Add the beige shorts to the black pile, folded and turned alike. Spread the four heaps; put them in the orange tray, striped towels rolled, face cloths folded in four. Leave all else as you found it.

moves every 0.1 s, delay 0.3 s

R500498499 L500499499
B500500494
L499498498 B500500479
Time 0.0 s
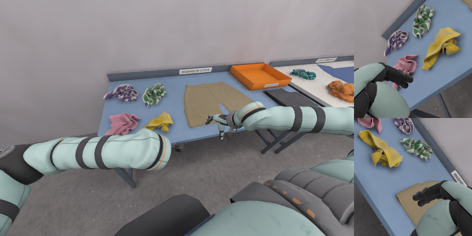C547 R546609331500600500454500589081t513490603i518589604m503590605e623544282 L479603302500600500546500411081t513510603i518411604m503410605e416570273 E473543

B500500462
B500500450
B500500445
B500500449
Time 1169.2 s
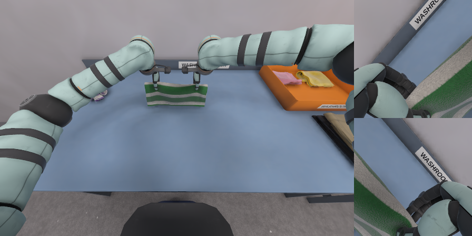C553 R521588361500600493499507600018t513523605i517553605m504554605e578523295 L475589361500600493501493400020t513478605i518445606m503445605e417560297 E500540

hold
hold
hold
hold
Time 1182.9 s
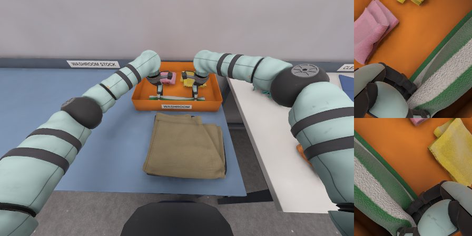C553 R522610361499588453502547588017t513523605i517553605m504553605e565543301 L476610362500589454498454411020t513478605i518446605m503445605e434565299 E500540

Rt500491500i500512501m500511501 Lt500508500i500490501m500490501
Rt500485500i500518500m500517500 Lt500514500i500483500m500484500
Rt500485500i500517500m500518500 Lt500514500i500484500m500484500
Ri500514499m500515499 Lt500510499i500489499
Ri500510499m500511499 Lt500504499i500496499
Ri501508499m500508499 Li500499500m500499500
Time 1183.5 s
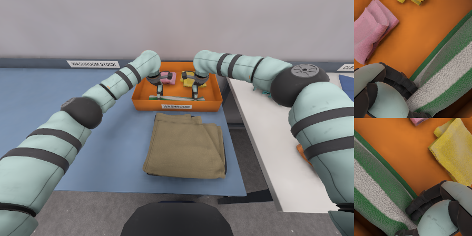C553 R522610361499588453502547588032t513517605i517561606m504560606e565543301 L476610362500589454498454411034t513484605i518438606m503438606e434565299 E500540

Rm499506500
L500498499
Ri500502500
Rm500502501 L500498499
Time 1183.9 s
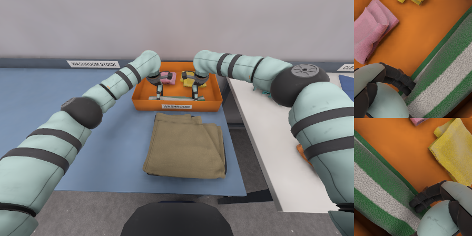C553 R522610361499588453502547588055t512507605i517574605m504574604e565543301 L476610362500589454498454411053t513493604i518428605m503428605e434565299 E500540

R500499500i500501501 L500498499
R501498500501500500500i500500501m500501501 L500497500
R501498500m500501501 L500497500501500500500
R500498500501500500500i501500500 L500497499
Ri501500500m500500501 L499497499
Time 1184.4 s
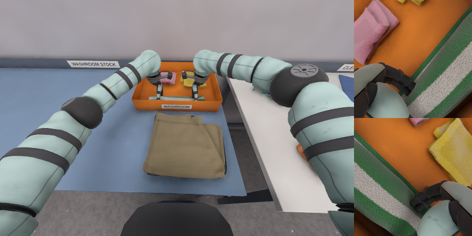C553 R522610362499588453502547588056t512506605i518575605m503575605e565543301 L476610362500589454498454411053t513493604i518428606m503428605e435565300 E500540

R501497499501500500500 L500496499501500500500
R501497500502500500500i500500499 L500496499502500500500
R500497500502500500500 L500496499503500500500
R500496499502500500500m499500500 L500496499503500500500
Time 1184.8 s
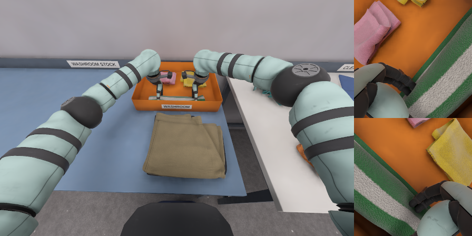C553 R522609362499589455502545589055t512506605i518573606m503573606e565543301 L476609363500589454498454411053t513493604i518428606m503428605e435564299 E500540

R500497498502500500500i500500501 L499497499
R500498498i500499501
hold
Rm501500500
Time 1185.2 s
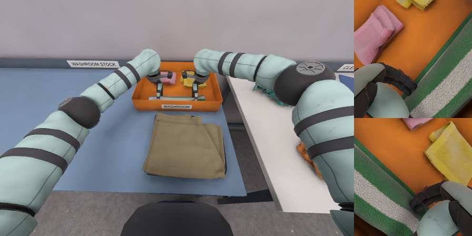C553 R522608362499590457502543590055t512506605i518573605m503573606e566542301 L477608363500591458498458409053t513493604i518428606m503428605e433564299 E500540

Rm501499500
R500496499503500500500m501499499 L500495499503500500500
R500492500507500500500 L500491499507500500500
R501488500510500500500 L500489499510500500500
R500486499511500500500 L500487500511500500500
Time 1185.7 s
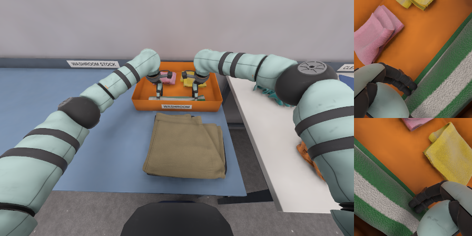C553 R522608362499591458502542591054t512506605i518572606m504572606e567541301 L476608363500591458498458409053t513493604i518428606m503428605e433564299 E500540

R500483500512500500500 L500483500512500500500
R500480502514500499500 L500481501514500499500
R500481500513500499500 L499481500513500499500
R500484498509500500500 L499483498509500500500
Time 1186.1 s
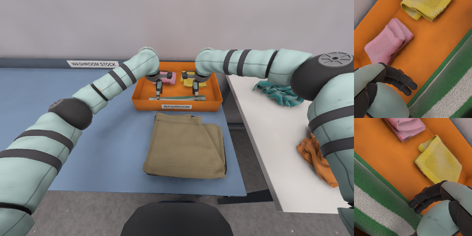C553 R522604363499596473502527596053t512506605i518572606m504572605e572537300 L477604364499596473498473404053t513493604i518428606m503428605e427565298 E500540

R500485498507500500500 L500484498507500500500
R500484499506500500500e502489496 L500484499506500500500
R500483497504500500500 L501484497504500500500
R500482494502500500500 L500482494503500500500
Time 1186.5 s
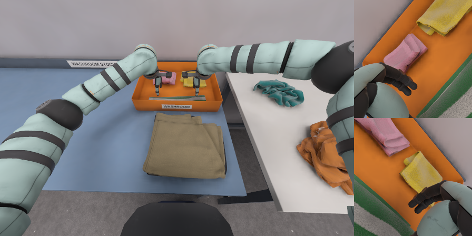C553 R523596365500599490502510599054t512506605i518572606m504572605e576530298 L476596365500600490498490401053t513493604i518428606m503428605e421564297 E500540

R500481493502500500500 L499481493
R500480493 L500480493501500500500
R500480492501500500500 L500480492501500500500
R500481492501500500500 L500481492501500500500
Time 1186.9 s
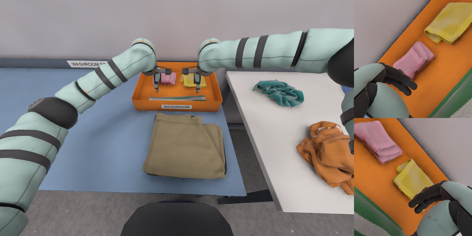C553 R523589364500600496502504600054t512506605i518572606m504572605e578525296 L476589364500600496498496400053t513493604i518428606m503428605e419562297 E500540

R500481493501500500500 L500481493501500500500
R500481493501500500500 L500481493501500500500
R500481493501500500500 L500480493501500500500
R500481493501500500500 L500481493501500500500
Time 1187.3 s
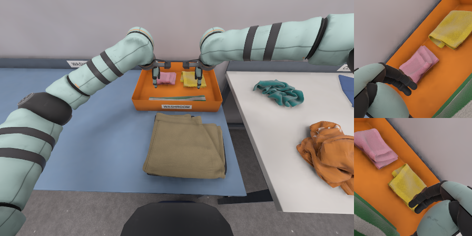C553 R522581361500600498502502600054t512506605i518572606m504572605e580520293 L476581361500600498498498400053t513493604i518428606m503428605e417558297 E500540

R500487495501500500500 L500487495
L500494497
R500498499
hold
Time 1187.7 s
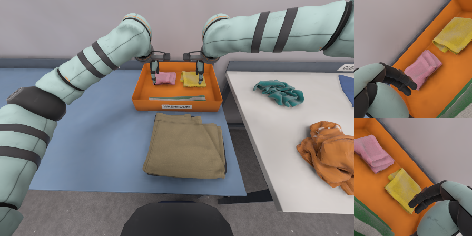C553 R522574358500600500502500600054t512506605i518572606m504572605e582516291 L476574359500600500498500400053t513493604i518428606m503428605e416554297 E500540

hold
hold
R502498498
R506499499 B499501503
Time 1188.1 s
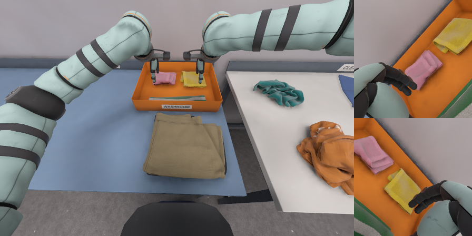C553 R522573358500600500502500600054t512506605i518572606m504572605e582515290 L476573359500600500498500400053t513493604i518428606m503428605e416553297 E500540

R512499500500501500500 B498503507
R517498499500503500500 B497506511
R521498499500503499500 B496508514
R525498499500503499500 B495508517
R529498499500504500500 B495509519
